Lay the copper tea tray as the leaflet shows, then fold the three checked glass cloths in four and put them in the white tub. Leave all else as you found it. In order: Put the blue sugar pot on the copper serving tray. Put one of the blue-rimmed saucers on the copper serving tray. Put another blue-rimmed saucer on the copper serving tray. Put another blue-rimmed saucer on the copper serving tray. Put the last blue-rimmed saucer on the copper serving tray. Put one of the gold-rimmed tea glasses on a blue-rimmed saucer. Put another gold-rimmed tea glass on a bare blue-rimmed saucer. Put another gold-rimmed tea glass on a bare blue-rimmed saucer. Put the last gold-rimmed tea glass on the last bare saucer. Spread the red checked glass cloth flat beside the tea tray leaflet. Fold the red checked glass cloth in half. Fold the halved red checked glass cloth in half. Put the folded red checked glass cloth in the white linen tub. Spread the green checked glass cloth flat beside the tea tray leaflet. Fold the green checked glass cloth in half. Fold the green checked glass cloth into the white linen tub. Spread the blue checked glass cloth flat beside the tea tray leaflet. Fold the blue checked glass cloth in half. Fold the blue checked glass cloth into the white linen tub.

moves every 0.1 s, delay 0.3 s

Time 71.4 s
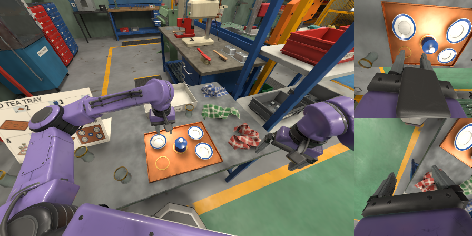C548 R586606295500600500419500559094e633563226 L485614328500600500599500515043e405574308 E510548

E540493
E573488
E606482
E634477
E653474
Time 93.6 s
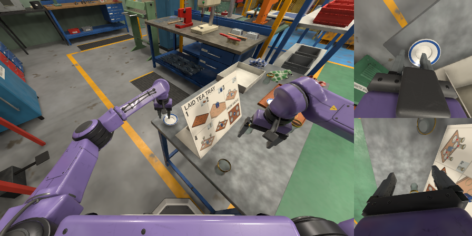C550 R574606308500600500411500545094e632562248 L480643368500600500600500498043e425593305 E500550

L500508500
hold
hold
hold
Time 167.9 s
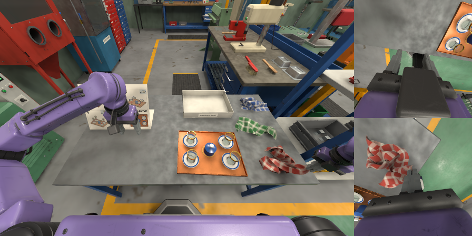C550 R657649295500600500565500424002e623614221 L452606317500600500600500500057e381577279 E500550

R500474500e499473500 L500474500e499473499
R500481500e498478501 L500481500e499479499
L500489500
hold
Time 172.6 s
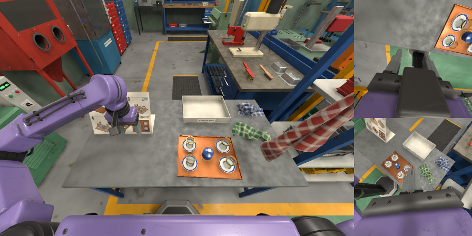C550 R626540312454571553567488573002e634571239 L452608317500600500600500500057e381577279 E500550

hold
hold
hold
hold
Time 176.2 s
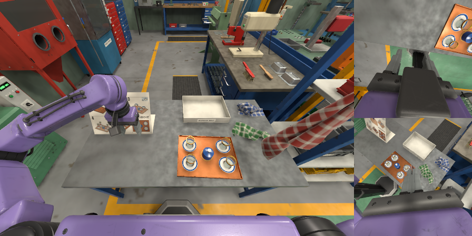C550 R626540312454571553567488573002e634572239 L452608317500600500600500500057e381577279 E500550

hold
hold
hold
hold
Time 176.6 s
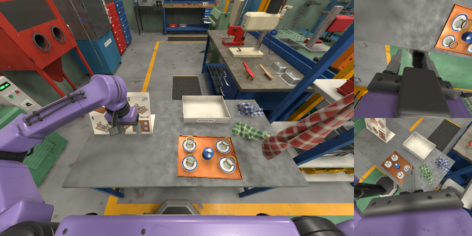C550 R626540312454571553567488573002e634571239 L452608317500600500600500500057e381577279 E500550

hold
hold
hold
hold
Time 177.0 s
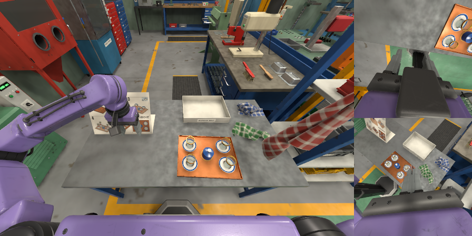C550 R626540312454571553567488573002e634571239 L452608317500600500600500500057e381577279 E500550

hold
hold
hold
hold
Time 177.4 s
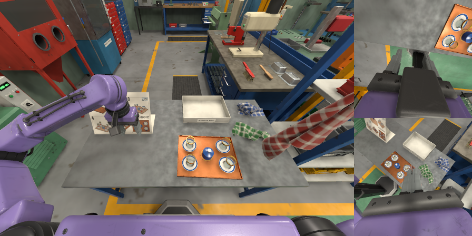C550 R626540312454571553567488573002e634571239 L452608317500600500600500500057e381577279 E500550

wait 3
B500500498
B500500493
B500500485
R500500500 B500500476
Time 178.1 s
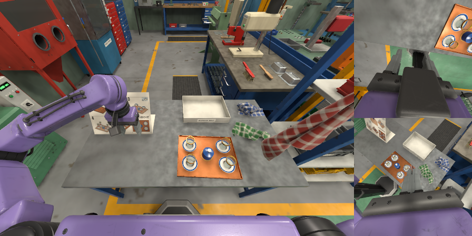C550 R626540312454571553567488573002e634571239 L452608317500600500600500500057e381577279 E500550

R501500499 B500500467
B500500459
L501499500 B500500452
B500500446
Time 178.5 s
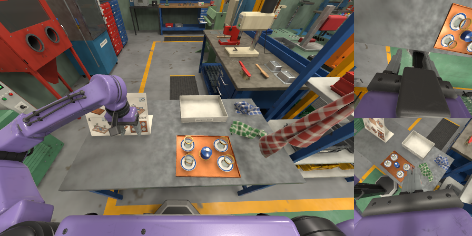C550 R626540312454571553567488573002e635571239 L452608317500600500600500500057e381577279 E500550

R501500499 B500500439
L501500500 B500500433
R501500498 B500500427
B500500423
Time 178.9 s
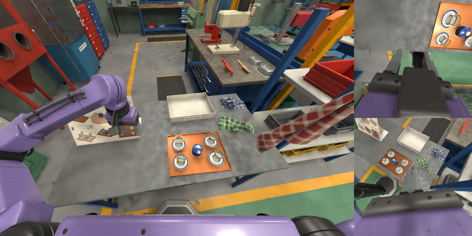C550 R626540311454571553567488573002e634572239 L452608317500600500600500500057e381577279 E500550

B500500418
R500499499500501500500 B500500415
B500500413
B500500411
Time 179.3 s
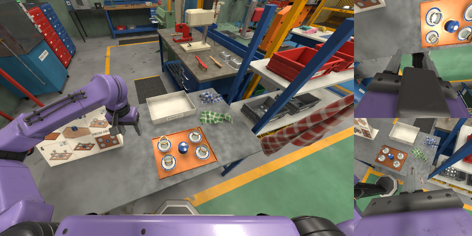C550 R626541311454571553567488573002e634572239 L452608317500600500600500500057e381577279 E500550

B500500410
R500500499 B500500409
R500500499 B500500410
B500500411
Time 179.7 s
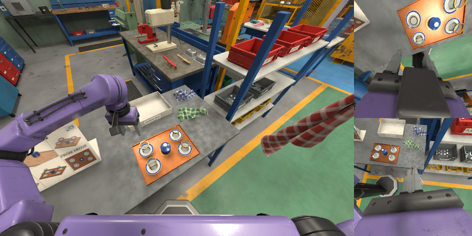C550 R626540311454571554567488573002e634572239 L452608317500600500600500500057e381577280 E500550

B500500414
B500500417
B500500421
B500500425
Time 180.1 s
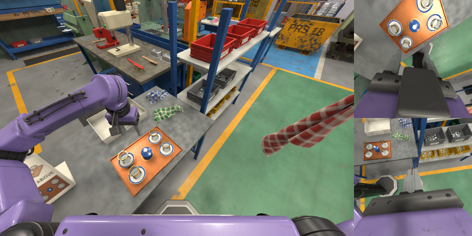C550 R626541311454571554567488573002e634572239 L452608317500600500600500500057e381577280 E500550

B500500431
B500500437
R499500501 B500500443
B500500450
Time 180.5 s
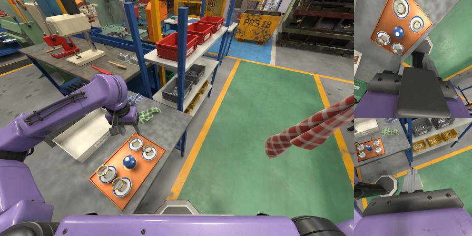C550 R626540311454571554567488573002e634572239 L452608317500600500600500500057e381577280 E500550

B500500457
L499500500 B500500465
R498499501 B500500473
B500500482
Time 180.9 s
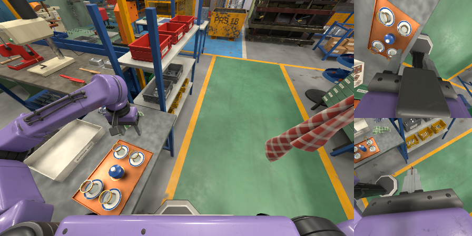C550 R626541311454571554567488573002e634572239 L452608317500600500600500500057e381577280 E500550

B500500490
L498500499 B497500496
B489500500
B476500500
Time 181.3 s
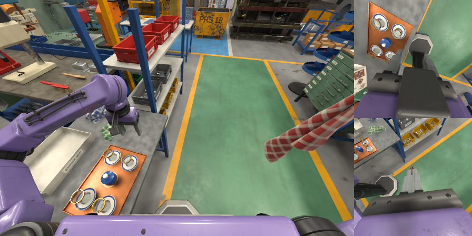C550 R626541311454571554567488573002e634572239 L452608317500600500600500500057e381577280 E500550

B463500500
R500498493501500500500 B452500500
B443500500
B436500499
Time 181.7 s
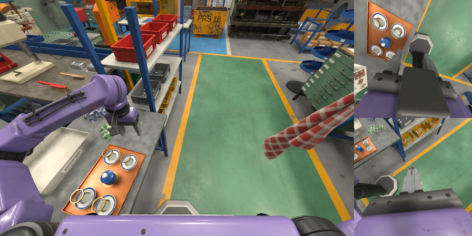C551 R626541311454572553567489573002e634571237 L452608316500600499600500500057e381576277 E500550

B432500499
B431500499
B432500499
R500499499 L500500500 B435500499
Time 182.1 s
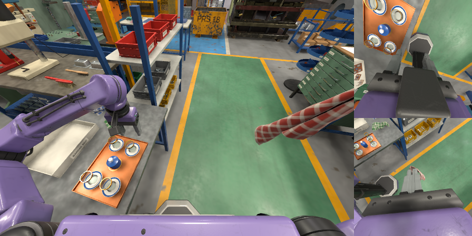C550 R626541312454571554567488573002e634572239 L452608317500600500600500500057e381577279 E500550

B441500499
B449500499
B460500499
B472500500
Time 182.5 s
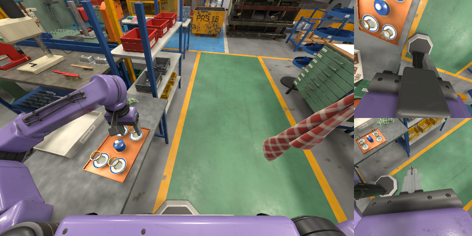C550 R626540312454571554567488573002e634572240 L452608317500600500600500500057e381577280 E500550

B485500500
B495500502
B500500508
B501500517
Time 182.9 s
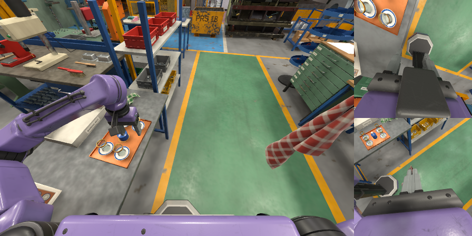C550 R626540312454571554567488573002e634572240 L452608317500600500600500500057e381577280 E500550

B501500526
R498499499 L498499498 B500500533
B500500541
L499500499500499500500 B500500548
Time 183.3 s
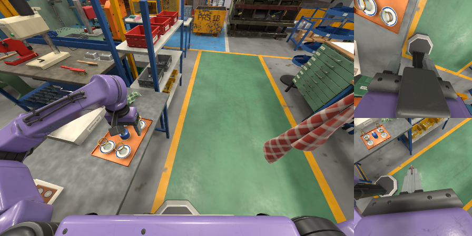C550 R626541312454571554567488573002e634571239 L452608317500600500600500500057e381577279 E500550

R499500501500499500500 L499500500 B500500556
R499500502 B500500562
B500500568
B500500572
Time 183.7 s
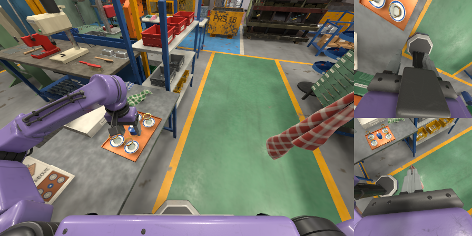C550 R626540312454571554567488573002e634572240 L452608317500600500600500500057e381577280 E500550

B500500577
R499500500 B500500582
B500500585
L499500500 B500500587
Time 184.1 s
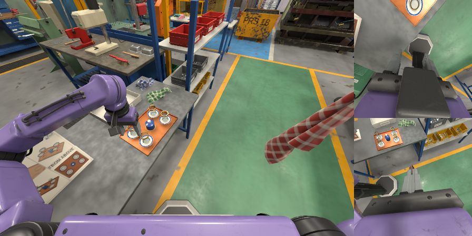C550 R626540312454571553567488574002e634571239 L452608317500600500600500501057e381576279 E500550

R499499500 B500500589
L499500499 B500500591
B500500591
B500500589
